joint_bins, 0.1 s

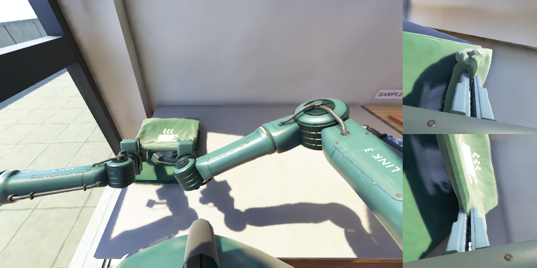R joints 86 5 -117 102 -165 77 28, 510 67 917, 86 18 -48, 49 0 87, 5. L joints 63 54 -92 122 0 -79 2, 515 236 920, 86 19 -48, 48 1 87, 4. Torso joints 405. Base. Head 0 41. Camera 114 0 1340, 75 0 -66, 0 -100 0

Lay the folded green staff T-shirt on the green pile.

130 124 120 129 127 130 138 11 124 128 125 129 122 127 132 0 129 128 128 128 128 128
